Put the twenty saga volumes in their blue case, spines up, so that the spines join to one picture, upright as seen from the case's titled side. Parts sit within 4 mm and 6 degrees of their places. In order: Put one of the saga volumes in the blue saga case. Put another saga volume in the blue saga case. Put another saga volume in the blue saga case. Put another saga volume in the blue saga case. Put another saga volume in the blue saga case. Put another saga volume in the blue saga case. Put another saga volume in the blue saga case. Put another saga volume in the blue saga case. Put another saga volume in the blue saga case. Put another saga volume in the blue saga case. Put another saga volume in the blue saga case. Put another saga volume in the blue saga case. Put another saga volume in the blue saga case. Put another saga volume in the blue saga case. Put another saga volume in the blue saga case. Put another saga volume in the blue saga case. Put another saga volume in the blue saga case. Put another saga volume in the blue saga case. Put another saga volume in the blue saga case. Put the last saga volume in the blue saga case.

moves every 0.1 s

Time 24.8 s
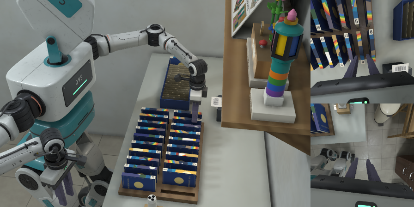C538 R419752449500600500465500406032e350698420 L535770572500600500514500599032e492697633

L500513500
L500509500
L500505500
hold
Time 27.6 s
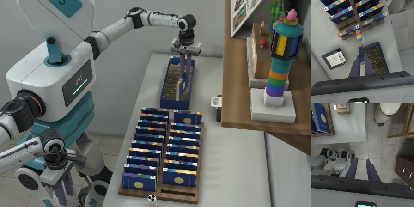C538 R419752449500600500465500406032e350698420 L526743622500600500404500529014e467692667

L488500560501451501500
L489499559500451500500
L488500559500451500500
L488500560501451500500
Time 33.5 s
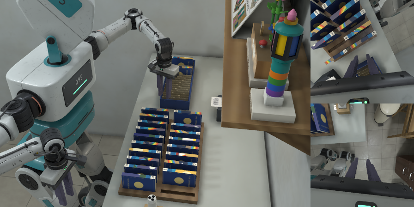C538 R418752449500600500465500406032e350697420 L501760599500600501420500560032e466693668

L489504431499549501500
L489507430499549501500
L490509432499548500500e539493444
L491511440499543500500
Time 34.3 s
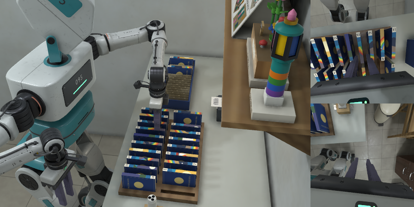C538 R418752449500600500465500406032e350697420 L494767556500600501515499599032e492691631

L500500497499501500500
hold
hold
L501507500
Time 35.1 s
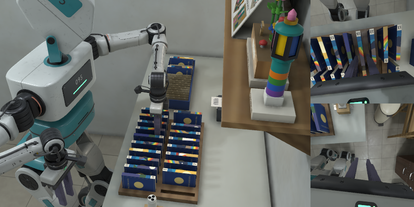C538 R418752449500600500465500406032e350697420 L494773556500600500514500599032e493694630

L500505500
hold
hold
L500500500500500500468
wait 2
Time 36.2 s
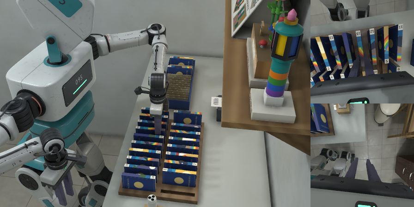C538 R418752449500600500465500406032e350697420 L494774556500600500514500599014e493695630

L500490500
L500478500e499488500
L500461500e497478503
L501447501
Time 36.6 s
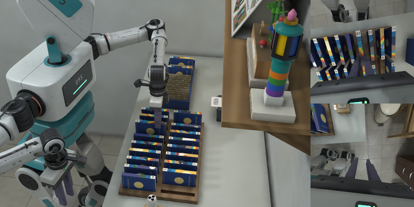C538 R418752449500600500465500406032e350697420 L495762556500600500514500599014e492690631

L503443507
L506450516
L510468529
L515484542e484500535
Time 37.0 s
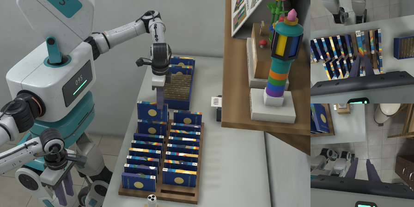C538 R419752449500600500465500406032e350698420 L498744565500600500514500599014e488683638

L520495554e478505543
L523499562e473510546
L524500565e470512543
L523500565e470512537
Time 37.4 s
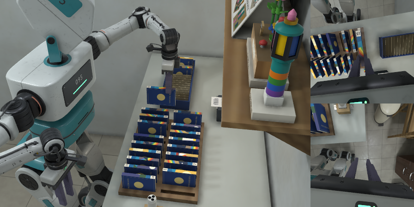C538 R418752449500600500465500406032e350697421 L508743592500600499514501599014e477687657

L524500564e471511531
L524500565
L524500565
L524500564
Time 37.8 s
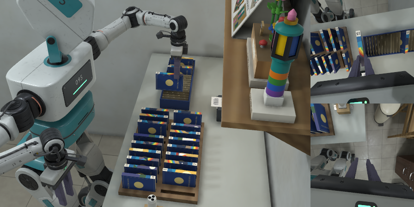C538 R418752449500600500465500406032e350697421 L518743620499600499514501599014e464692669

L524500562502500499500
L522500558
L518501547
L513503533
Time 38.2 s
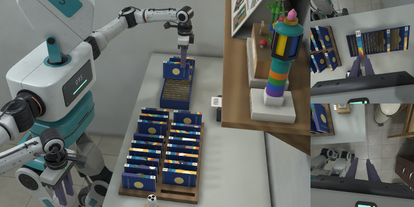C538 R419752449500600500465500406032e350697420 L526744643500600500515500599014e459694673

L508510519
L504519508
L502526502
L501529500
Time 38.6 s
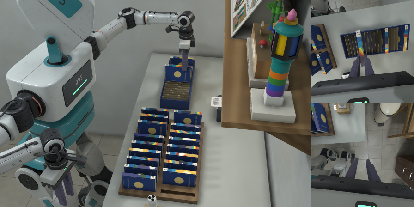C538 R419752449500600500465500406032e350697420 L527753646500600501515499599014e458696673

L500523499
L500514499
hold
L500501500
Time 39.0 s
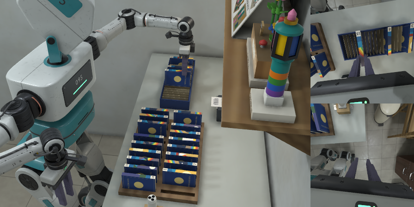C538 R419752449500600500465500406032e350697420 L527758646500600501515499599014e457697674

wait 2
L500502499
L500504499499500501500
L500506499
L500508500
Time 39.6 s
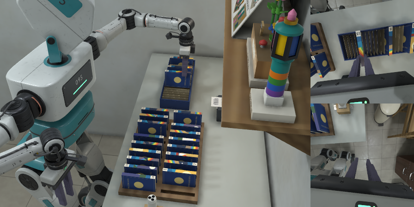C538 R419752449500600500465500406032e350697420 L527760646499600500514500599014e458697674

L500508500
L500507500
L500505500
L500504500
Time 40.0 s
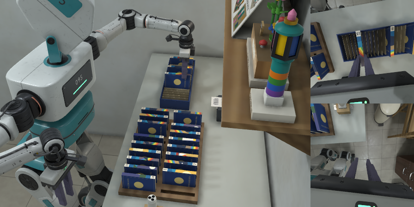C538 R418752449500600500465500406032e350697420 L527763646499600500514500599014e458697674

hold
hold
hold
L500508500
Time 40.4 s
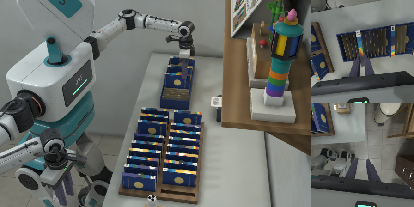C538 R418752449500600500465500406032e350697420 L527764646499600500515500599014e458697674

L500516500
L499520500
L499518500
L499513500
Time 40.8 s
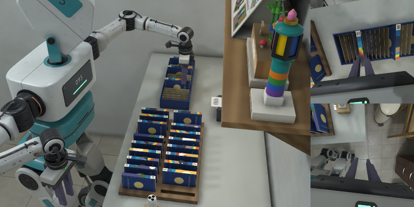C538 R419752449500600500465500406032e350697420 L527772646500600500515500599014e457698674

L500507500500500500510
L500503500500500500509
hold
hold
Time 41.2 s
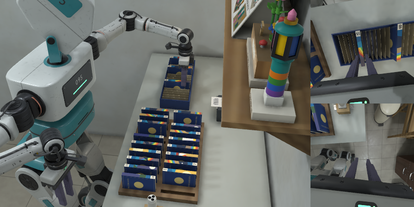C538 R418752449500600500465500406032e350697420 L527773646500600500515500599023e457698674

hold
hold
L500498500
L500490498500499500500
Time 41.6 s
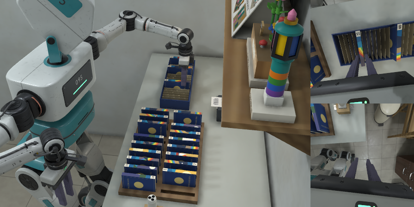C538 R419752449500600500465500406032e350697420 L527773646499600500514500599023e457698674

L500481495500496500500
L498473485500488500500e502494498
L496471473500479500509e506493495
L494480459500469500500e511493491
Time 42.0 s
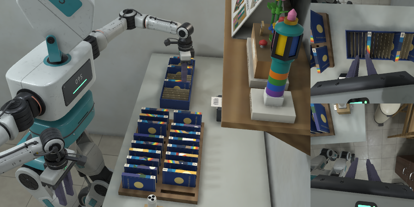C538 R418752449500600500465500406032e350697420 L526761637500600500491500600023e459696673

L493492448500460500500e518494488
L492498442500454501500
L491500440499452501500
L492500440499452500500
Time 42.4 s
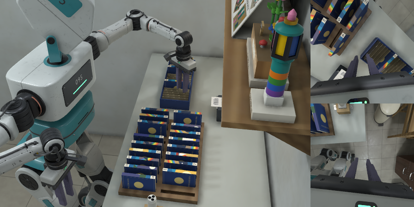C538 R419752449500600500465500406032e350697420 L522760612500600500430500572032e468694667

L492500440500452500500
L491500438499451500500e529492469
L491500437499450500500e529490464
L491500437499450501500e528490460
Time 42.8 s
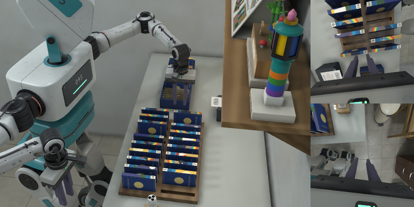C538 R418752449500600500465500406032e350697420 L519761585500600501400500507032e481691653

L492500437499450501500
L491501438499449500500
L491503437499449500500
L492506437499450500500e518497445
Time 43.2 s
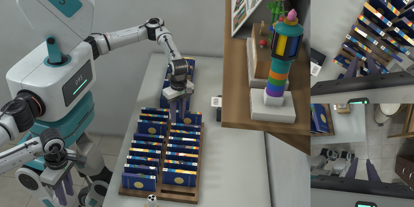C538 R418752449500600500465500406032e350697420 L515761557500600500422500437032e492689632

L492509438499451500500e514498443
L492511444499455500500e509502448
L493511452499461500500e504503457
L495508466499472500500
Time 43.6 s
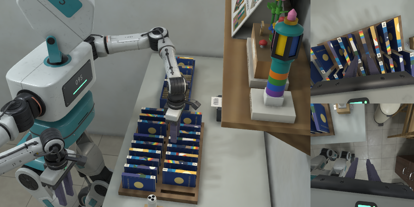C538 R418752449500600500465500406032e350697420 L512766534500600501474500403032e496689609

L497505479499483500500
L499503490499491500500
hold
hold
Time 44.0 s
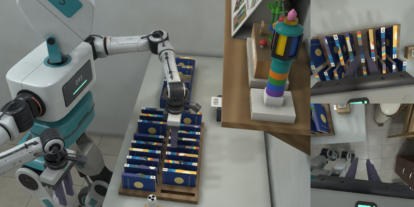C538 R419752449500600500465500406032e350698420 L511767530500600500486500401032e496690603

hold
L501506500
L501513499
L501515499501500499500
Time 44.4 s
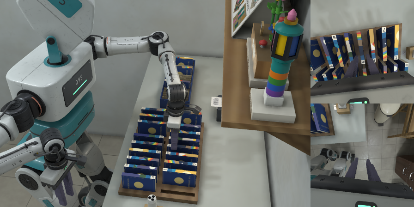C538 R419752449500600500465500406032e350698420 L512771530500600500485500401032e496691603

L501512500
L500508500
L500505501
L500502500
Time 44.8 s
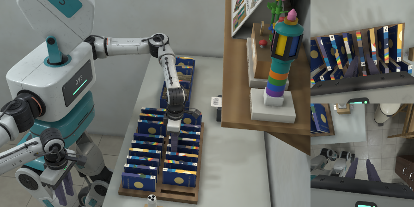C538 R419752449500600500465500406032e350698420 L512774530501600501485501401032e496693602

hold
L500500500500500500468
hold
hold
hold
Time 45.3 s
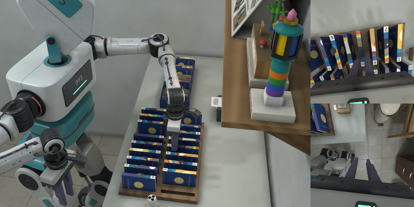C538 R418752449500600500465500406032e350698420 L512774530501600501485501401014e496693602

hold
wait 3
L500491500
L500479500
L500460500
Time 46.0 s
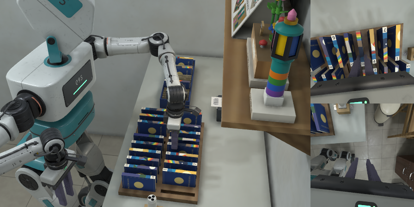C538 R419752449500600500465500406032e350698420 L512770530500600501486501401014e496691603

L500446501e497474502
L500443507e495469508
L500450516
L500467531
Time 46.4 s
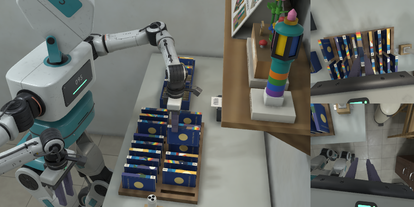C538 R418752449500600500465500406032e350697420 L512747534501600500486501401014e494680607

L500483545
L501495558
L501499566e487503560
L501500569e481506562
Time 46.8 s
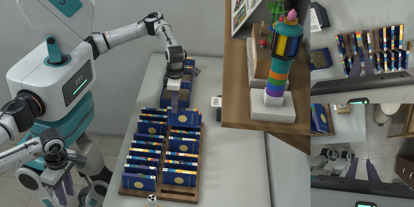C538 R419752449500600500465500406032e350697421 L512743557501600500485500401014e491680630

L500500569e476508559
L500501570e472511555
L501500570e468512551
L501500570e465513546
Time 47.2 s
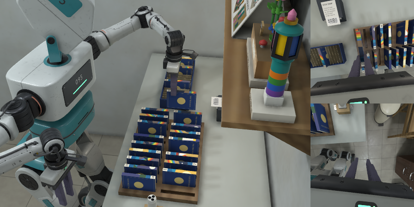C538 R419752449500600500465500406032e350697421 L512743588501600500485500401014e478684655

L501500569
L501500570
L501500570
L501500570
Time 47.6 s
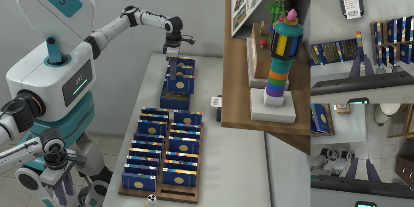C538 R419752449500600500465500406032e350697421 L512743618500600500485500401014e461692671

L502500570
L502500570
L502500570
L501500568
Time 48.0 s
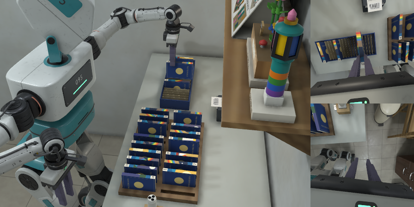C538 R419752449500600500465500406032e350697421 L512743648500600499485499401014e447698679

L501500563
L501501551
L501503537
Re500499500 L502510522e495506501
